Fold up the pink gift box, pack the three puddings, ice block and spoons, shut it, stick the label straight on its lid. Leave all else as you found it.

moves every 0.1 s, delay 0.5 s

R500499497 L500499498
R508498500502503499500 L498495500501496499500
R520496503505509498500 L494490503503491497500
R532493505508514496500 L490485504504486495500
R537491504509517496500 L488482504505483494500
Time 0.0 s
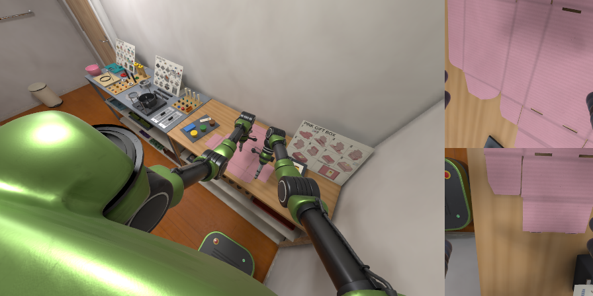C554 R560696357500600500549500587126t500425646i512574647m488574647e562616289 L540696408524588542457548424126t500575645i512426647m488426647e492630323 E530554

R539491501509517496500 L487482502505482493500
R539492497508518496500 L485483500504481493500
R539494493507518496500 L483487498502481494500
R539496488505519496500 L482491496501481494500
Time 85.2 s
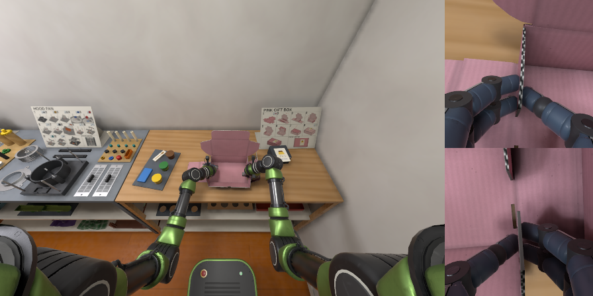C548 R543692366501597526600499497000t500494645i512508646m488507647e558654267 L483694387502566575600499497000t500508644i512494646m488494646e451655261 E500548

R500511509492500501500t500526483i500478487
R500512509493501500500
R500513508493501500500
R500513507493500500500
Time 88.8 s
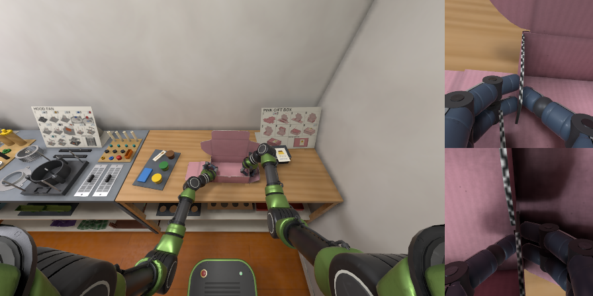C548 R542700376501600500600499497000t500492645i512509647m488509647e558645289 L482695388503547588600500497000t500508644i512494647m488494645e449656255 E500548

R496455501509500502500m500502500
R494454502513500504500t500499500
R496455502516501506500
R509465504518502508500
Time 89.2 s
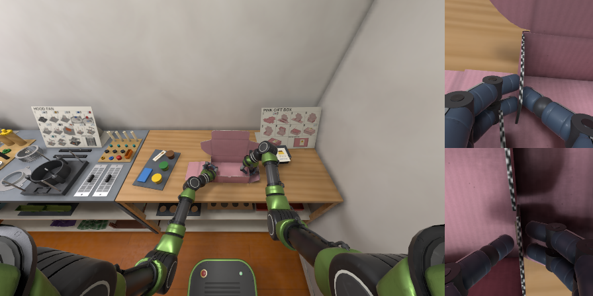C548 R542693375501600503600499497015t500485645i512516647m488516647e558645288 L482695388503547588600500497000t500508644i512494647m488494645e449656255 E500548

R525478505519502510500
R539490507520502511500
R545496507519503511500
R542499507517503509500
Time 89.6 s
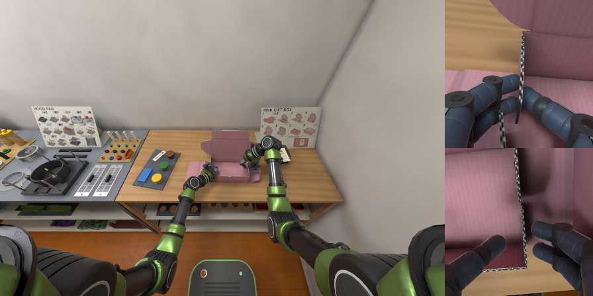C548 R541678376499599513600502497024t500479646i512520647m488520647e558647286 L482695388503547588600500497000t500508644i512494647m488494645e450656255 E500548

R534500506513502507500
R521501504508501504500
hold
hold
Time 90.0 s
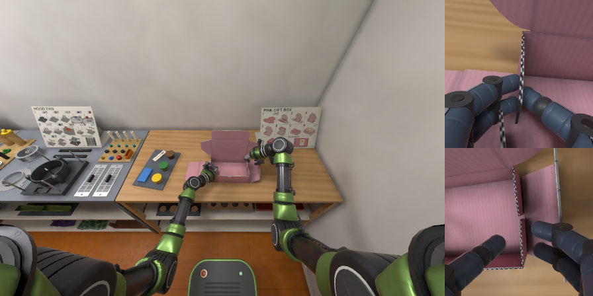C548 R547668378489593534599513497025t500479646i512520647m488521647e562650279 L482695388503547588600500497000t500508644i512494647m488494645e450656255 E500548

R500500500
hold
hold
hold
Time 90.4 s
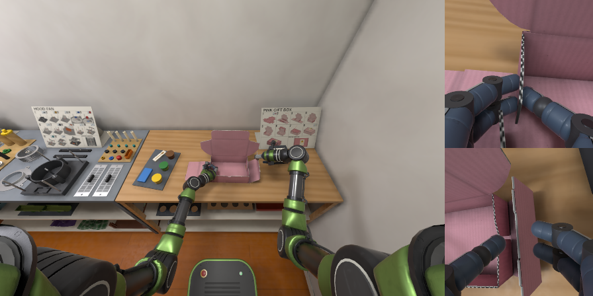C548 R559667381481585549597523498025t500479646i512520647m488521647e566651274 L482695388503547588600500497000t500508644i512494647m488494645e449656255 E500548

hold
R499501501
R498501501
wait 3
R510503500499500501500t500496500i500504500m500503500
R521506499499500502500t500488500i500512500m500512500
